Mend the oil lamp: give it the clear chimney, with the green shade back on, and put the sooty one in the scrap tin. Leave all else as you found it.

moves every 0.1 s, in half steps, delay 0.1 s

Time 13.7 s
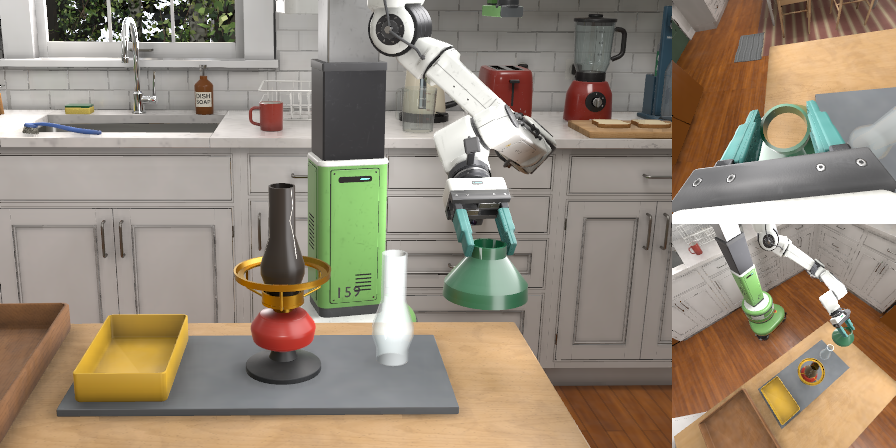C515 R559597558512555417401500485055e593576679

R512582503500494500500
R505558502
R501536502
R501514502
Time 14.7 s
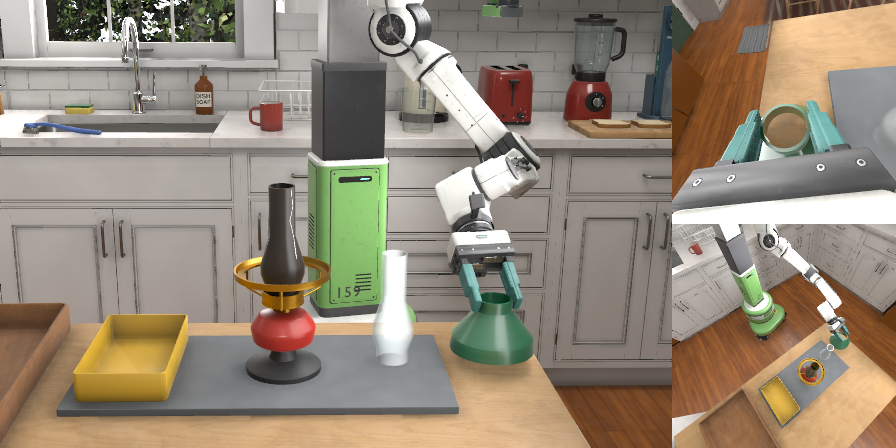C515 R562614558515555418402500482055e589581682

R500518500
R500524500
R500522500
R500518500
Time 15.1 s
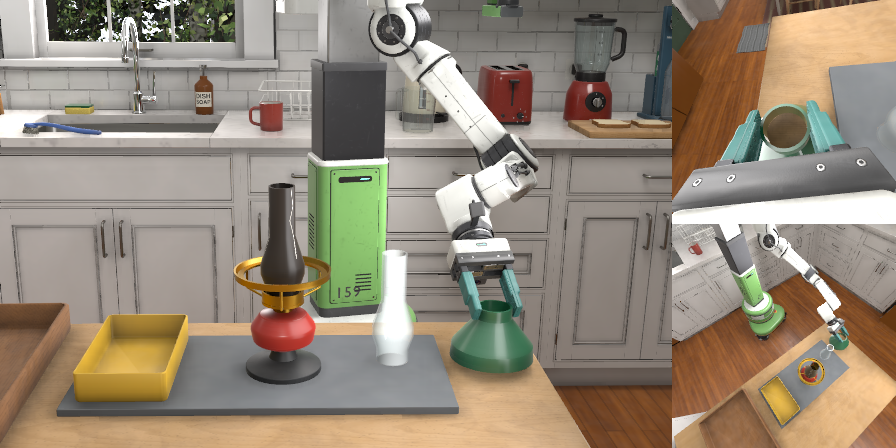C515 R562618558515555418402500482055e588582683

R498514501500500500527
R498508501
hold
hold
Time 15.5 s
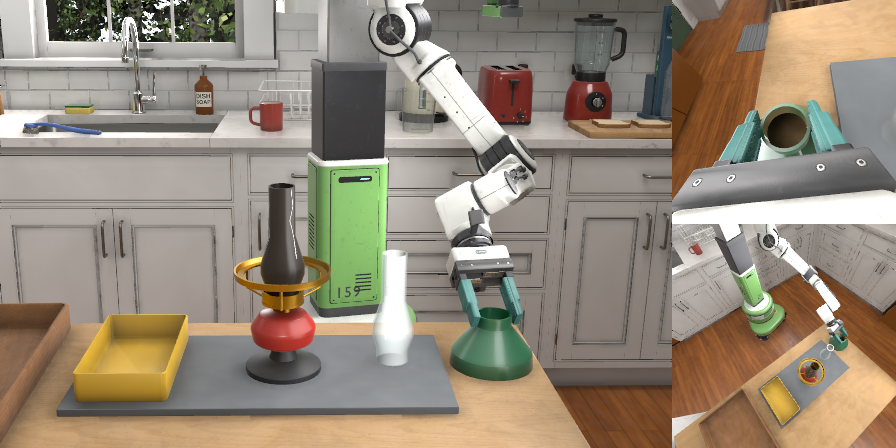C515 R562620558515555418402500482067e587583683

hold
hold
hold
hold
R498490514500500500486
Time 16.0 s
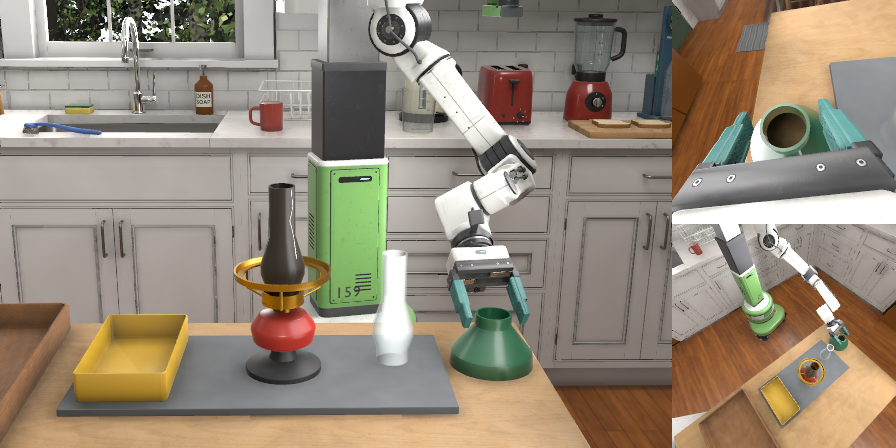C515 R562620558515555418402500482082e587583683

R493478527500502500500
R479462540500504500500
R463448545500508500500e510504526
R444436540500510500500e507500515
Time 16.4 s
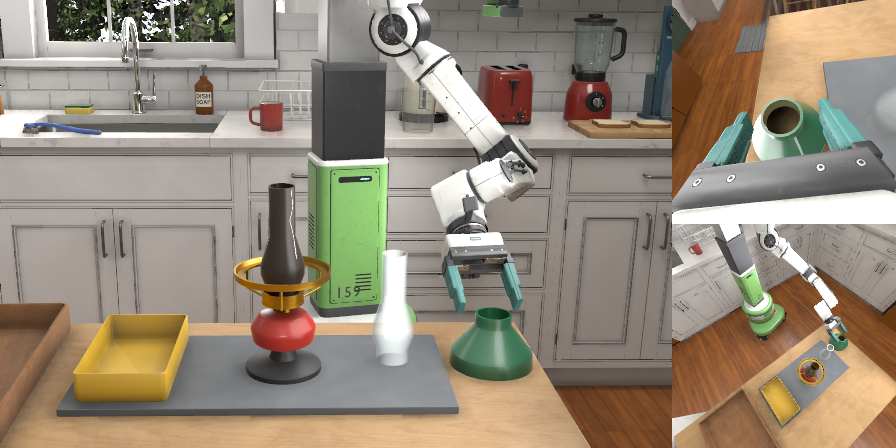C515 R557613566513555417401500485077e589584688

R430428534500512500500e506492495
R418426523502514499500e505486476
R416428518500516500500e500484465
R413430510500518500500e498480455
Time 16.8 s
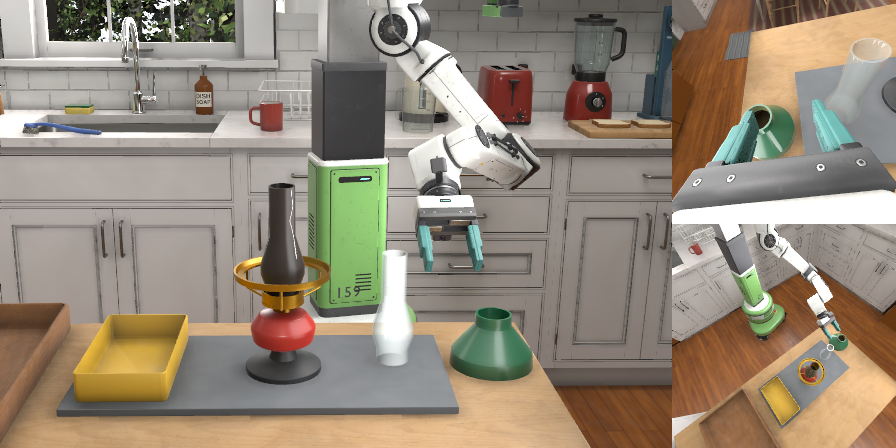C515 R541598571505555417400500495068e590581685

R411432507500518500500e494476448
R409432503500518500500e488472439
R410434499500518500500e484470435
R408436495500520500500e480466430
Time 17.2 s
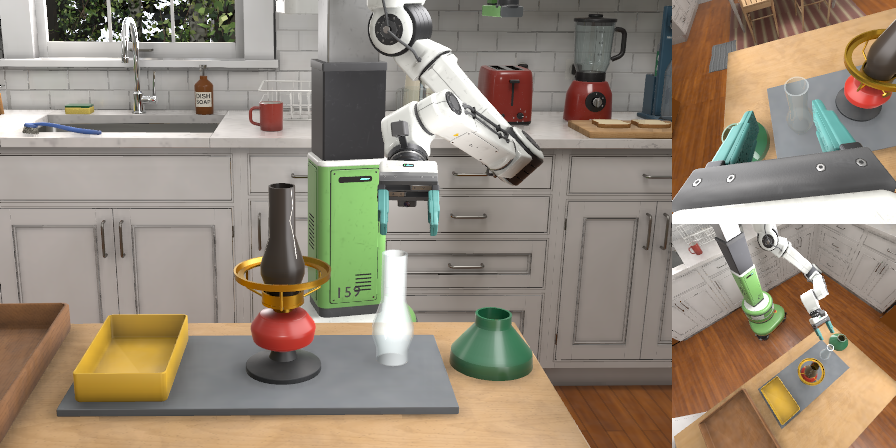C515 R523584572494555417400500508068e588576673

R407438493500520500500e473464429
R406438491500518500500
R405442488500516500500
R404446481500514500500
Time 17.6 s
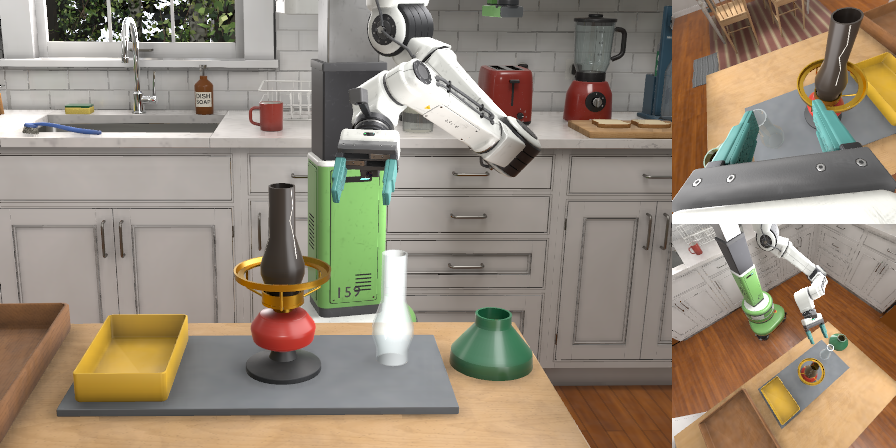C515 R503572570483555418402501521068e581568657

R408452475500514500500
R417464471501512502500
R433476468498508501500
R455492472498504501500
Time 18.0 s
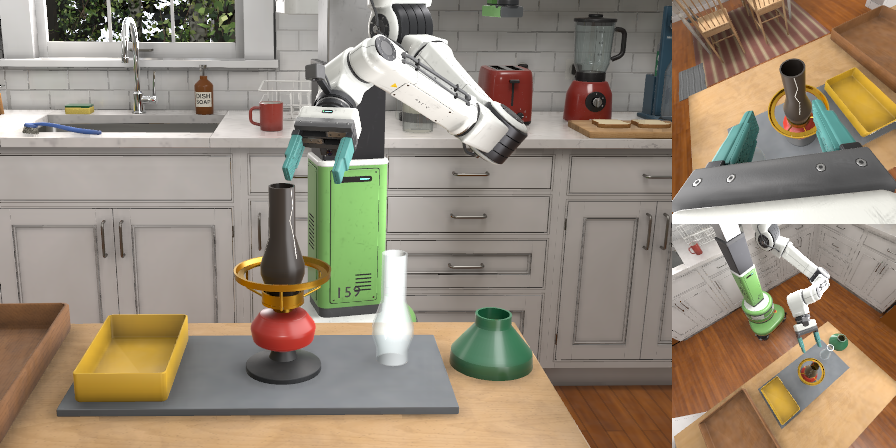C515 R486564564476556420404500529068e571559645

R477502477
R492504488500502500500
hold
hold
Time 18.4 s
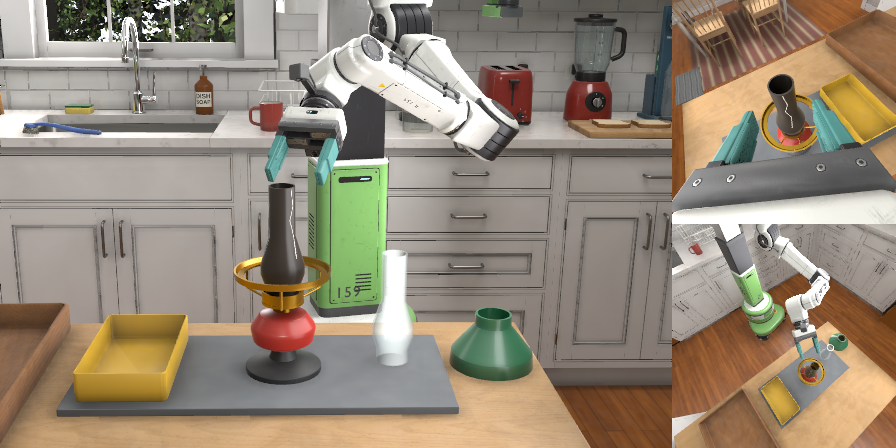C515 R483564561475555420405500530068e568558643

R496510486
R491520469
R484536448
R480542436500500500491
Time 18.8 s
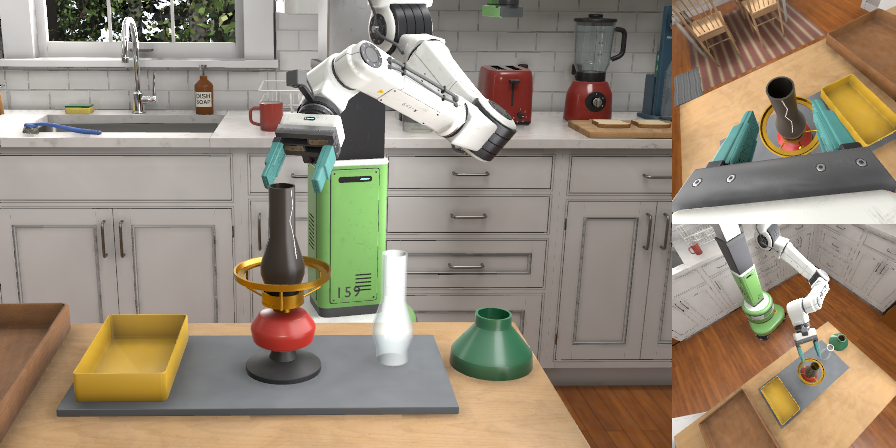C515 R481568555475555421405500530068e565558641

R480542441
R485532452
R492522467
R494514476
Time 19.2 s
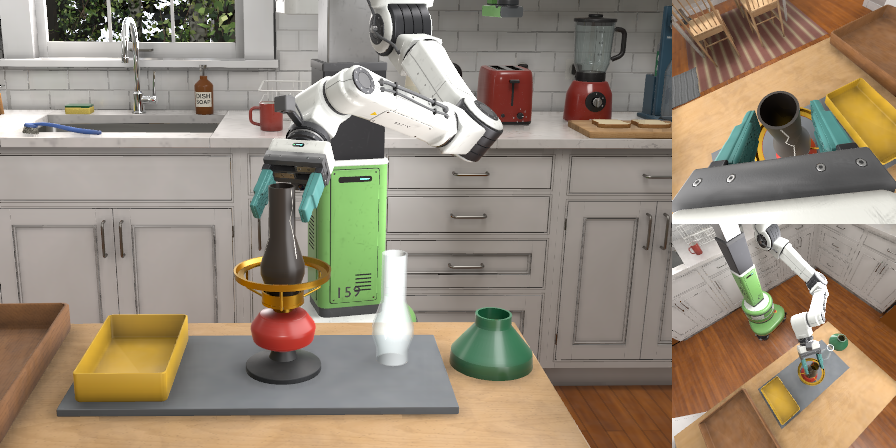C515 R478576545475556421405500530059e559558639

R497508488
hold
hold
R501498502500500500460
R501500502500500500460
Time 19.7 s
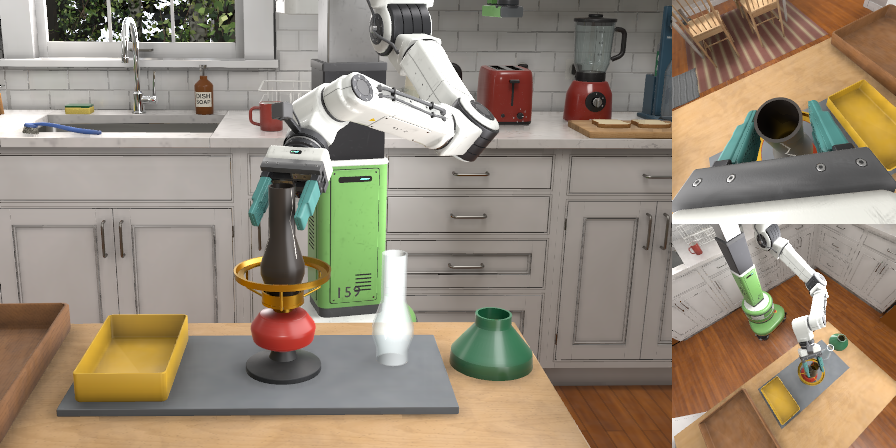C515 R477577543475556421405500530059e558558638

R500500500500500500460
hold
R500498500500500500460
R500498500500500500460
R500498500500500500460
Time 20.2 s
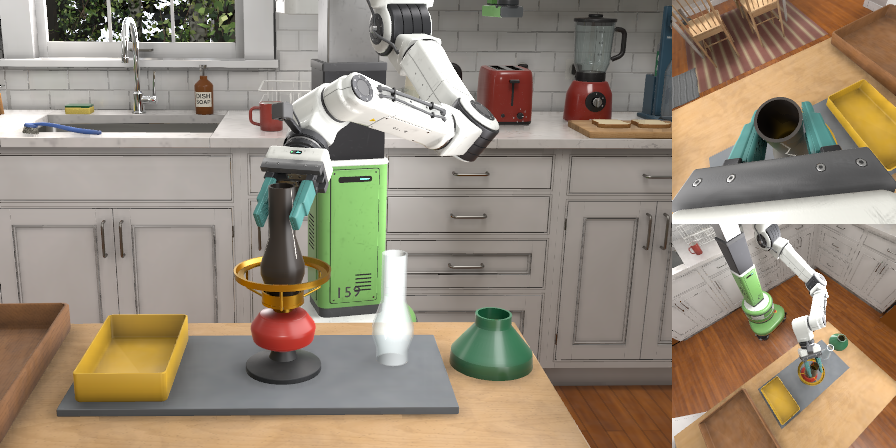C515 R477577543475556421405500530041e558558638

R498498501500500500490
R499498503500500500490
R501498502498500501490
hold
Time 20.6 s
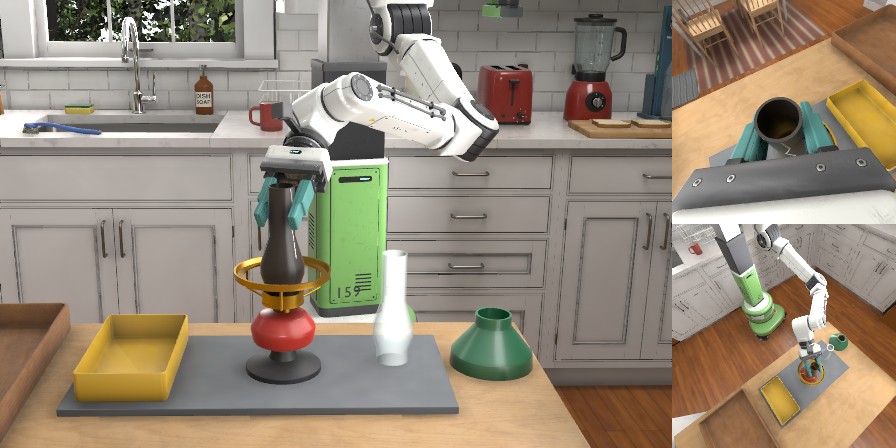C515 R477577543475555421405500530041e558558638

R500500500500500500500
hold
hold
hold
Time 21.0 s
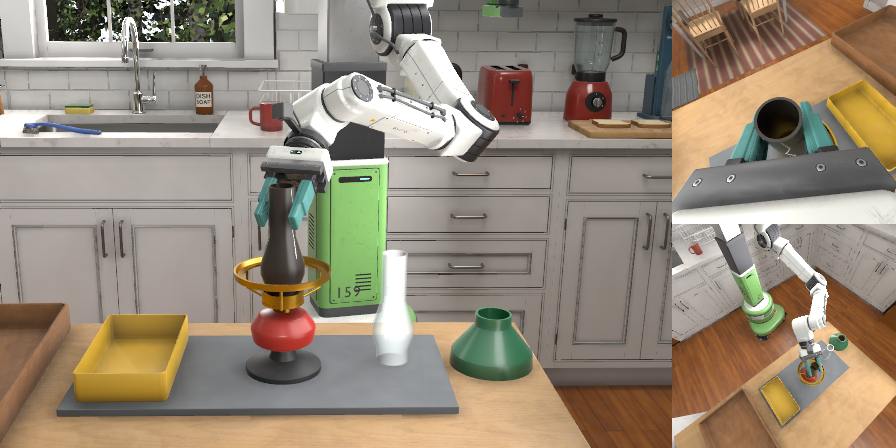C515 R477577543475555420405500530041e558558638

hold
R500480500
R498460501
R494434501500504500500
R485420500500506500500
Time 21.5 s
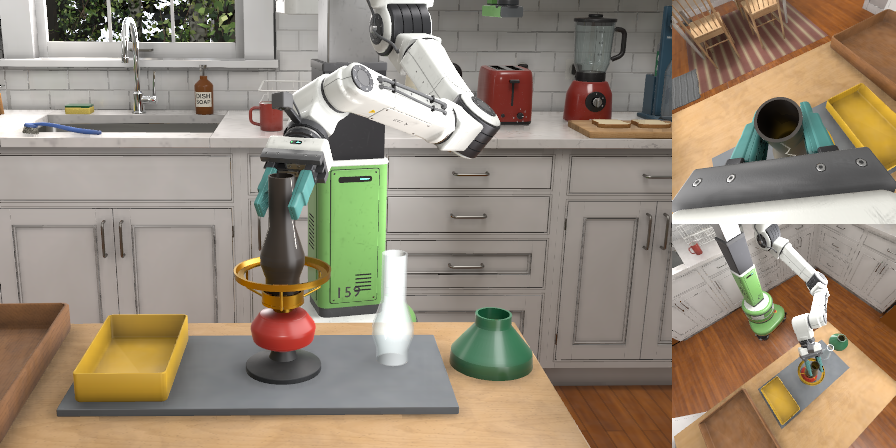C515 R477570543475555421405500531041e558554637

R470420500500506500500e481460478
R452436500500506500500
R429458497500508500500
R415476496500508500500
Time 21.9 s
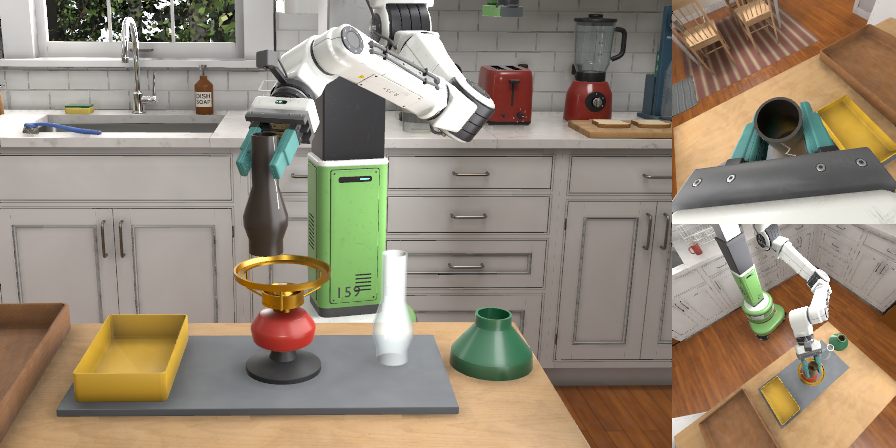C515 R467556543471556422406500535041e552546632

R400498496500510500500
R394516497498510501500
R394536497498512501500
R398548497500512500500
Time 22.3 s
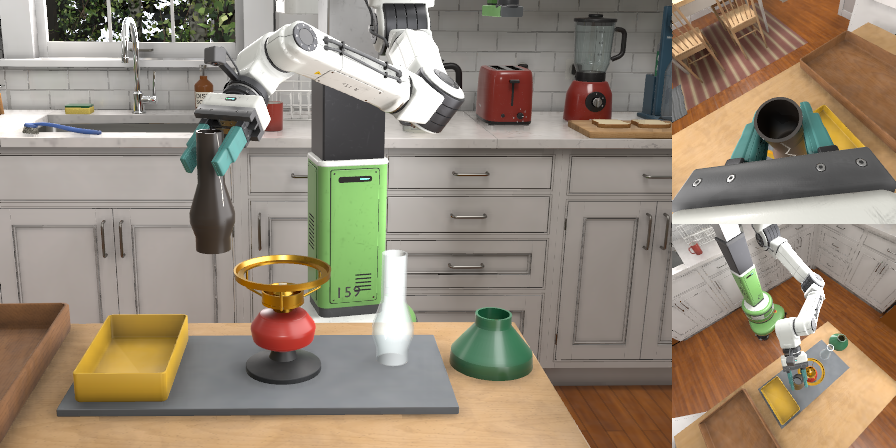C515 R446559542465555424409500542041e536543628

R405562498500512500500
R411572498500512500500
R422582497498510501500
R434586499498510501500
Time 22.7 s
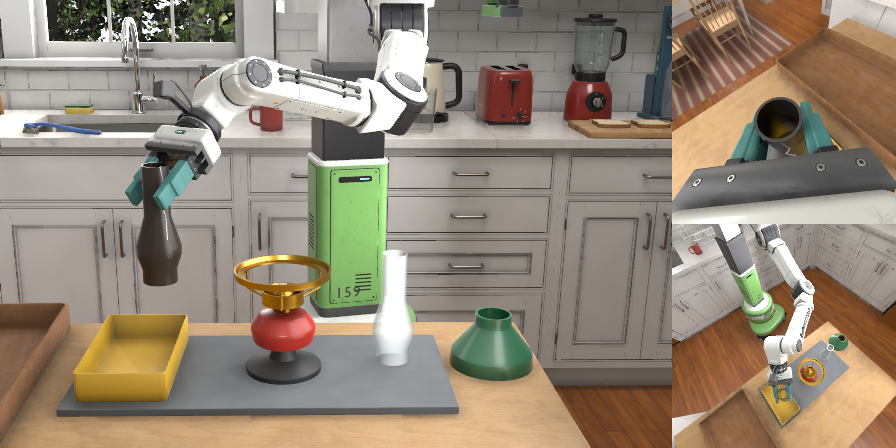C515 R427573541459555428413500549041e520545630

R452586501500508500500
R471580500500506500500
R487558499
R496538500500502500500
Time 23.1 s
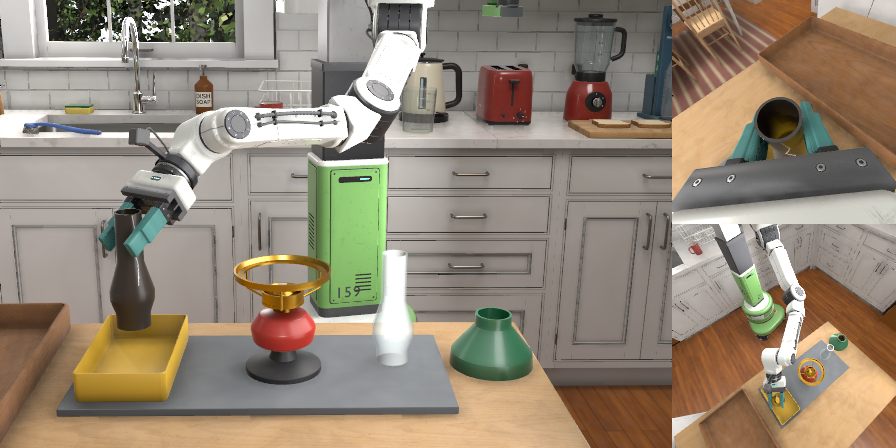C515 R419589541456555429415500553041e511549633

R499516503
hold
R500498500
hold
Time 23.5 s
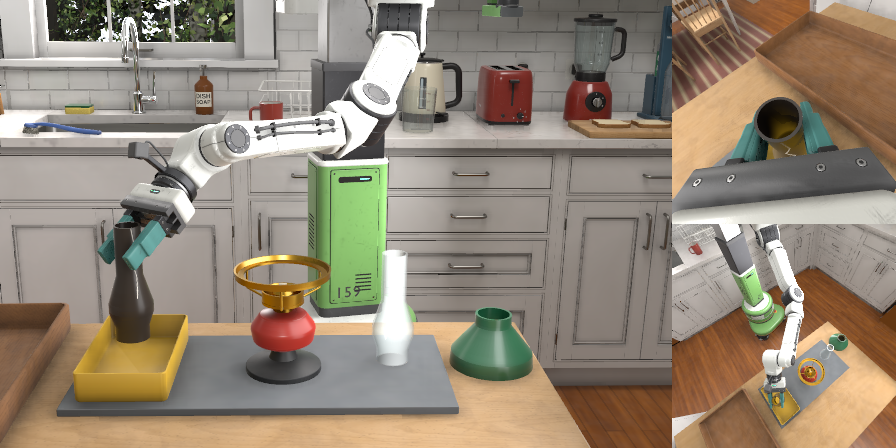C515 R419592541455555430416500554041e511550633

hold
R502516499
R502536499
R500550500
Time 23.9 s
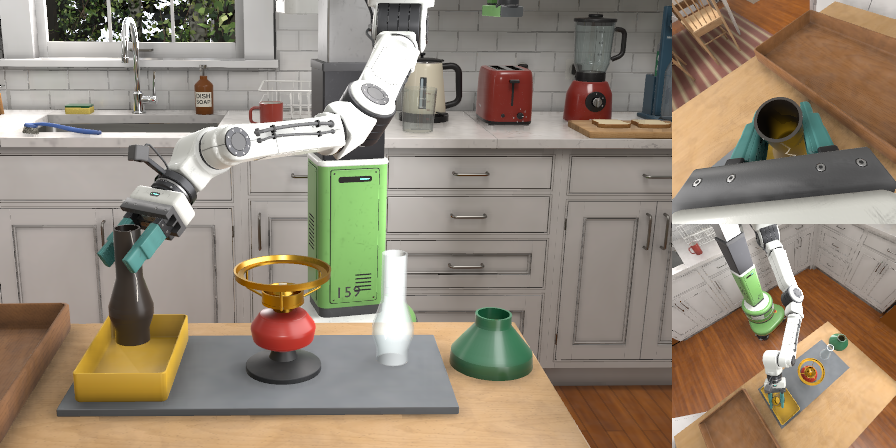C515 R419595541455555430416500554041e510551634

R500548500
R501540502
R501528502500500500527
hold
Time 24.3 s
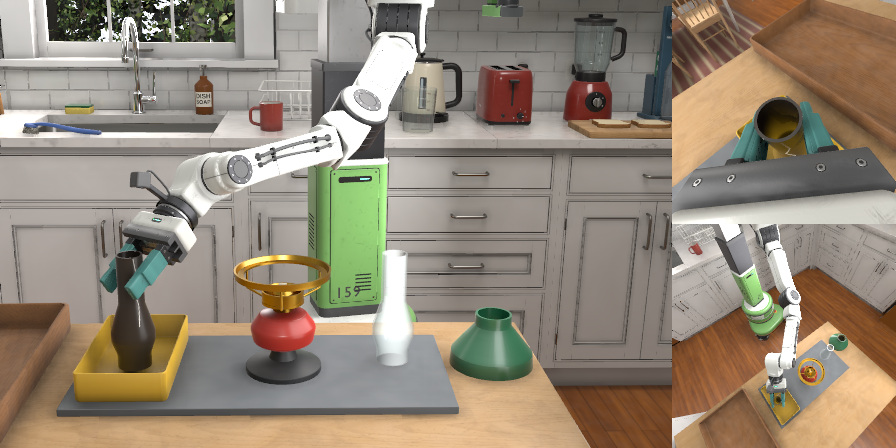C515 R419604541455555430416500554041e507553636

hold
R500500500
hold
hold
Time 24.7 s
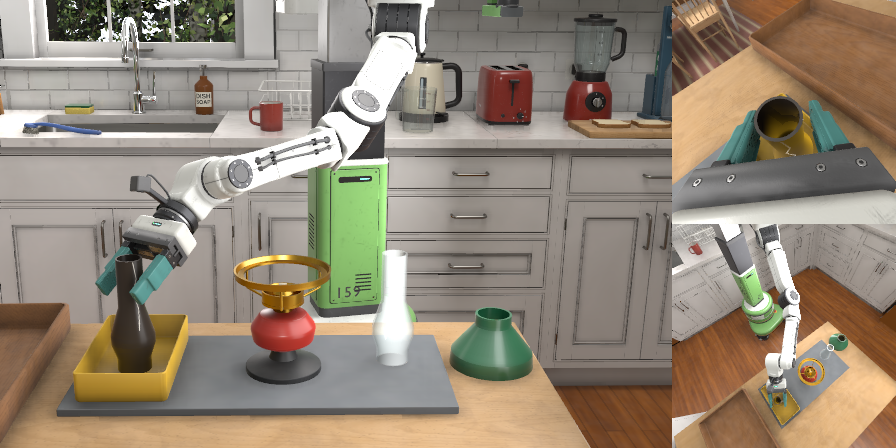C515 R419604541455555430416500554068e506553636

hold
hold
R508490512
R516478526
R532464543500498500500e581518490
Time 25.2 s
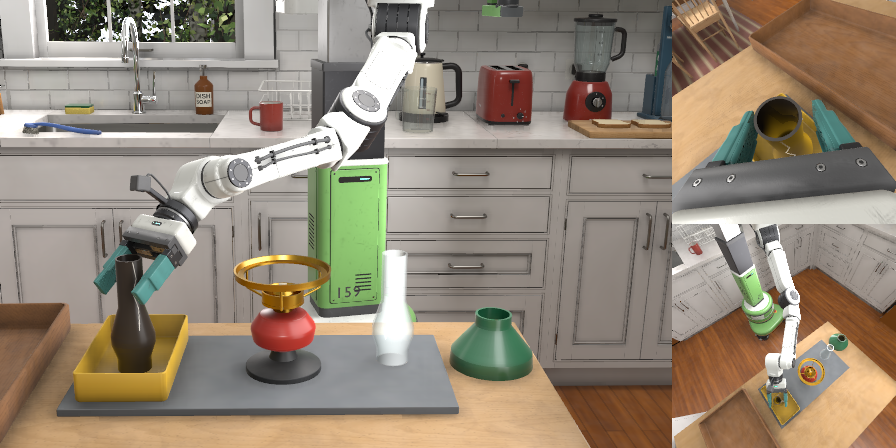C515 R420603542455555430416500554068e512555635

R545458557500494500500e593518492
R563456562500492500500
R576462558502490499500
R588468550502486499500
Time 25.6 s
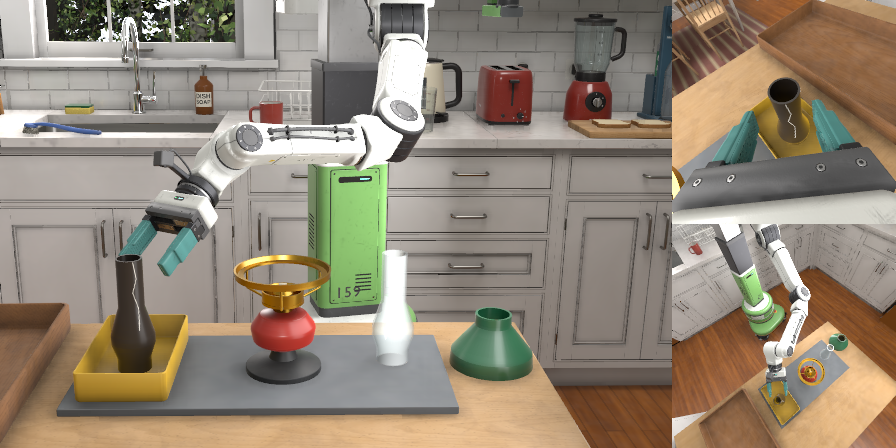C515 R431594554458555428413500550068e532560635

R596472545502486499500
R602478542502484499500
R606482536502484499500
R607486533502482499500
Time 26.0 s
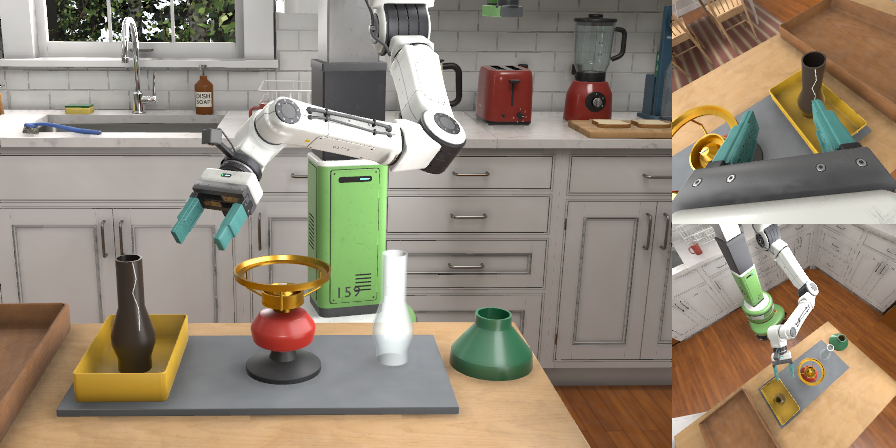C515 R451589563466556424409500541068e550566641

R610488530502482499500
R609492528502482499500
R612494525502482499500e566522545
R611496523504482498500e565522548
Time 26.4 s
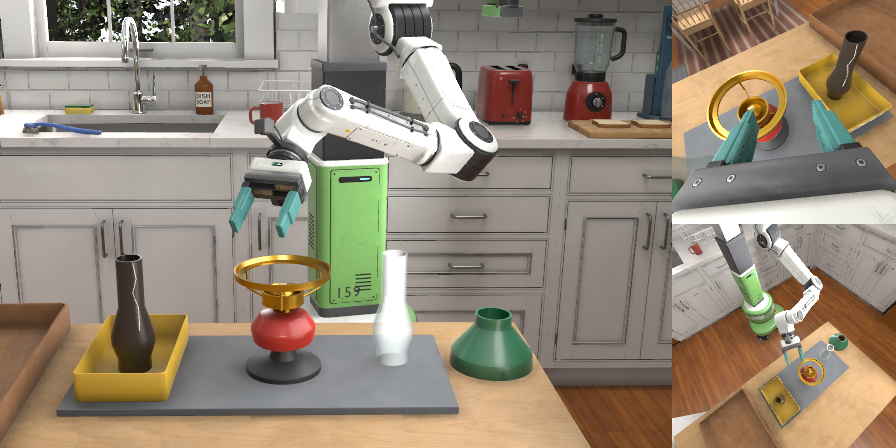C515 R473586569476556421404500529068e565570649

R612498520504482498500e564516550
R613500518502484499500e563512553
R613504513502484499500e562510556
R613508509502486499500e558508557
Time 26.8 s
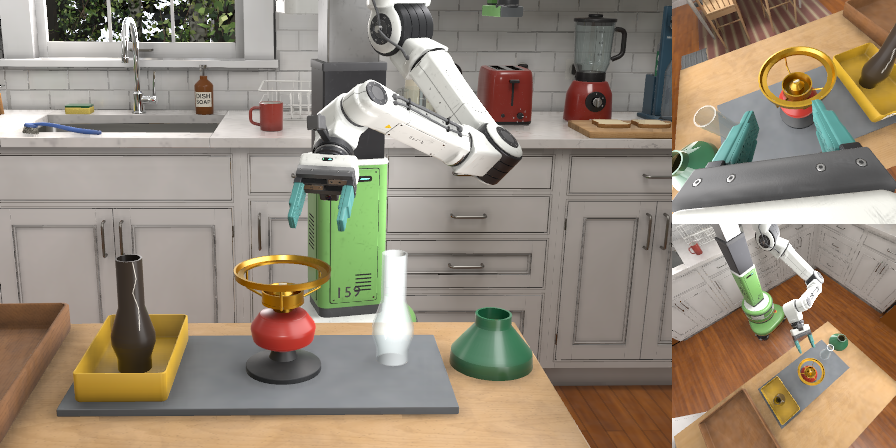C515 R497586574486557419401500517068e578573661

R608510502502486499500e554506557
R593516493502490499500
R574522485502492499500
R546522480
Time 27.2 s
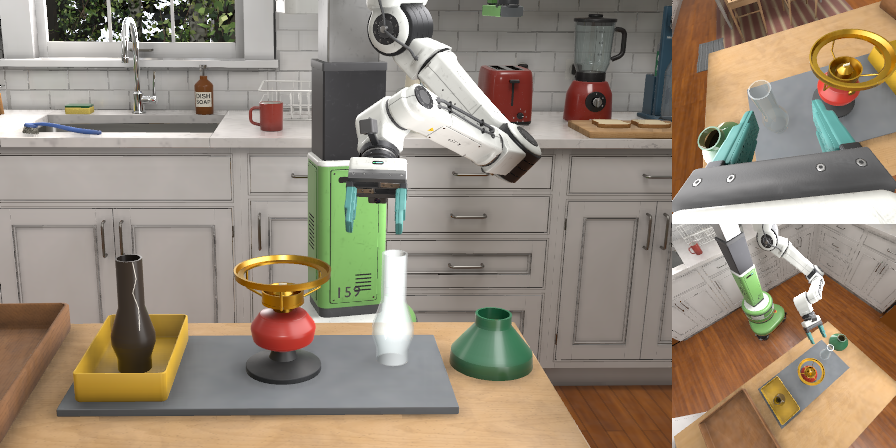C515 R517589573493558419400500509068e588574670

R520516482499496498500
R506508489
hold
hold
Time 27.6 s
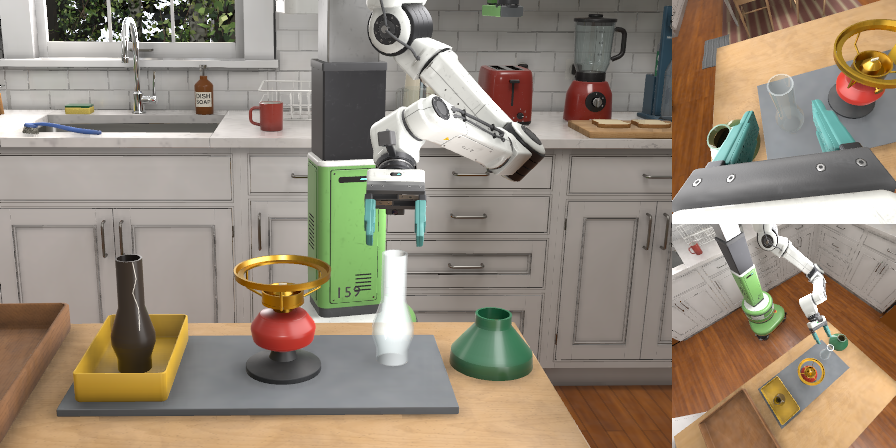C515 R522592570495558419400500506068e588574671

hold
R498508486
R497522469
R496538447
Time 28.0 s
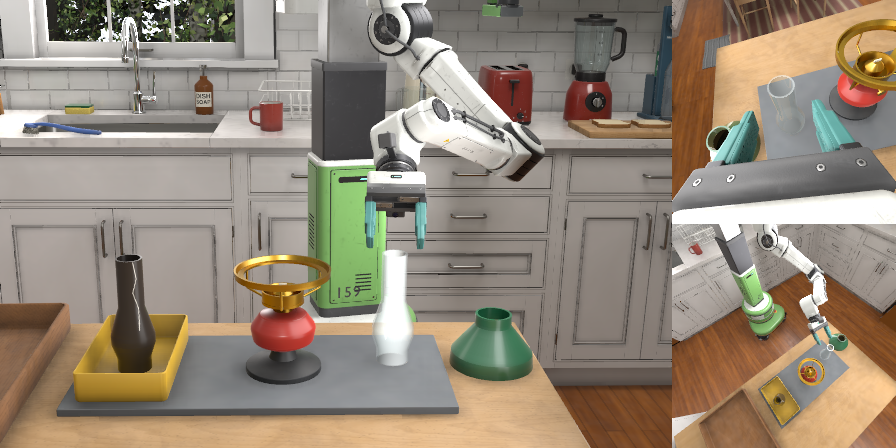C515 R522594567495558419400501506068e587574669

R496544436500500500491
R496542438
R498534451
R498524466
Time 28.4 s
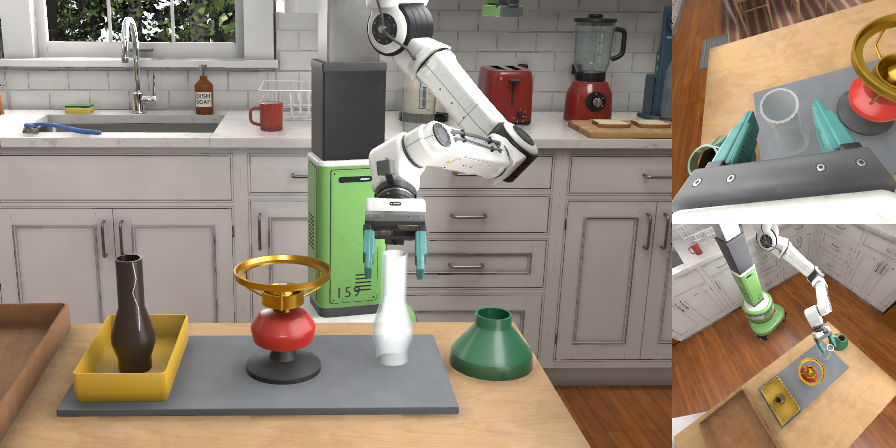C515 R521603555495559419400501506067e582573663

R498516477
R500508489
hold
hold
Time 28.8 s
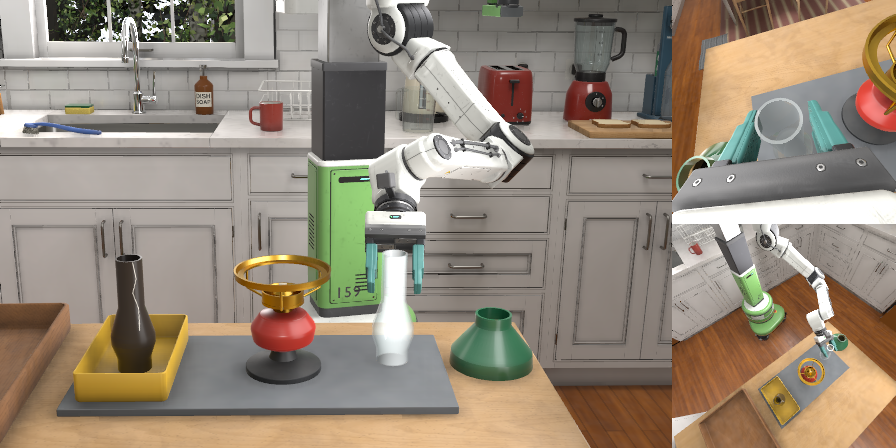C515 R521605552495558419400501506059e580573661

R500498500500500500460
R500500500500500500460
R500500500500500500460
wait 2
R500498500500500500460
R500498500500500500460
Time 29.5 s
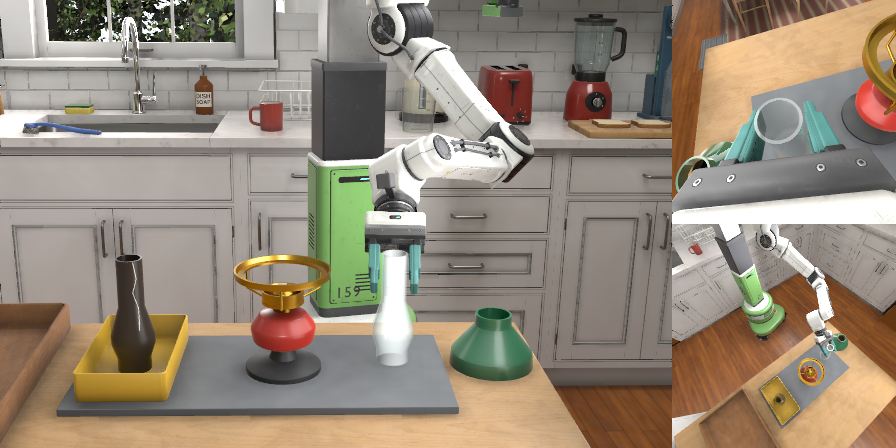C515 R521605552495558419400500506043e580573661

R500498500500500500490
R500498500500500500490
R500498500500500500490
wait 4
R498480501
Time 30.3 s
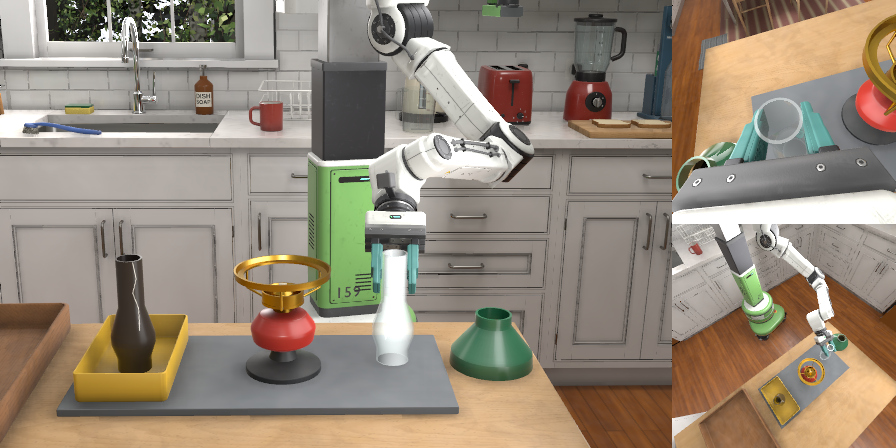C515 R521605552495559419400500506042e580573661

R498458501e506490495
R500428500500502500500e512476488
R498408501500504500500
R493390499500508500500
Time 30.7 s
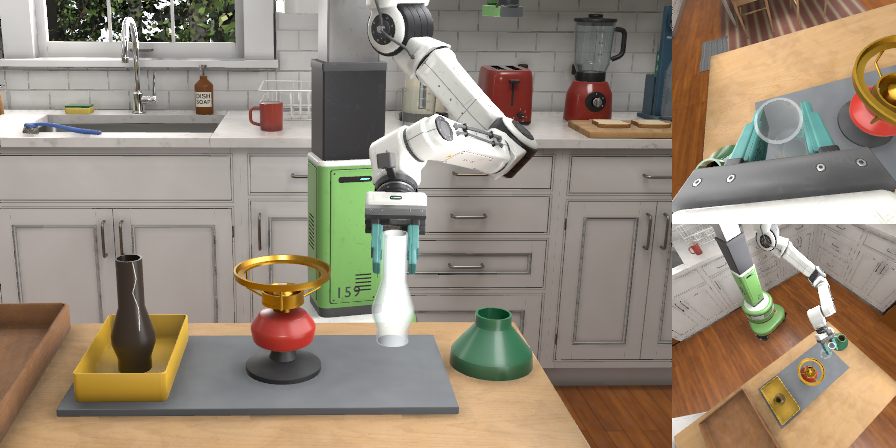C515 R521592552494558419400501508042e582568659

R484388498500510500500
R472390495500510500500
R457394493500510500500
R440404487500512500500
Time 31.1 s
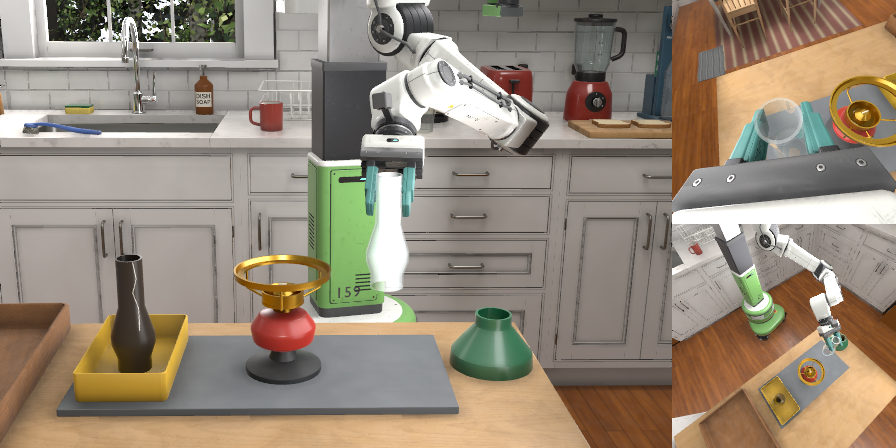C515 R515569551488559420401500515042e584554650

R425416485498512501500
R409434483498512501500
R400454481500512500500
R393480480500510500500
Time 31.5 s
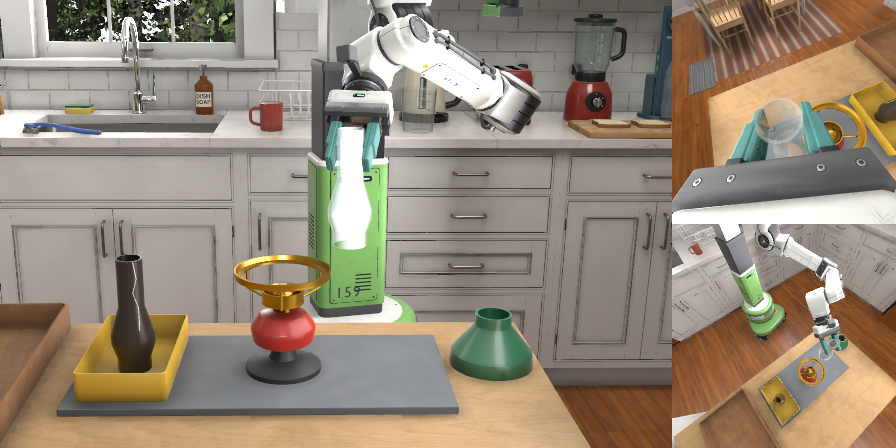C515 R497555547481559421403500523042e574544639

R395504481500510500500
R414528484498508501500
R440544487498506501500
R467544495
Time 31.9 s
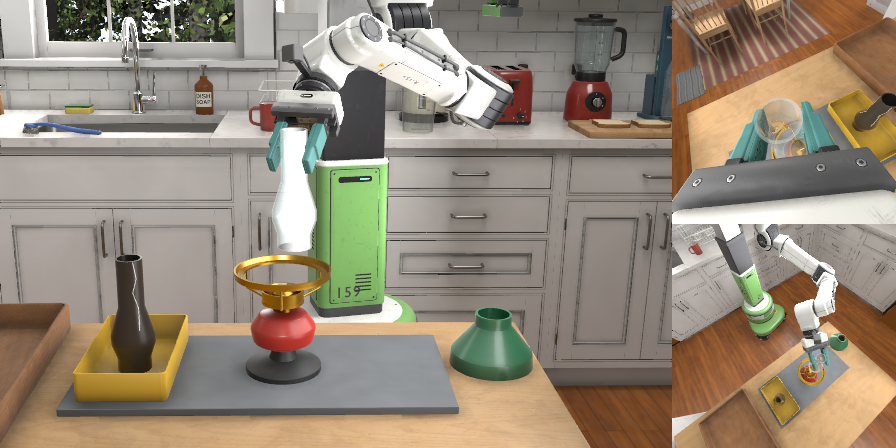C515 R479559544477558422404500529042e561544633

R487534499500502500500
R498516501
hold
hold
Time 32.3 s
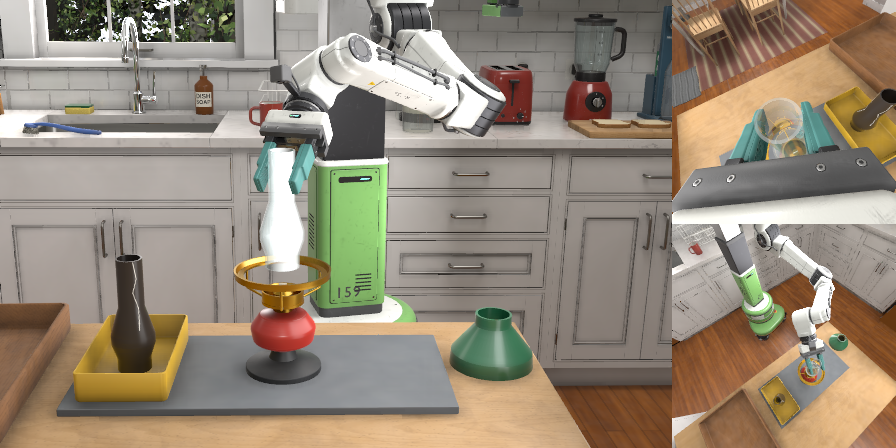C515 R477564543476558422405500530042e560546634

hold
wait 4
R502514499
R501530497
R500540500
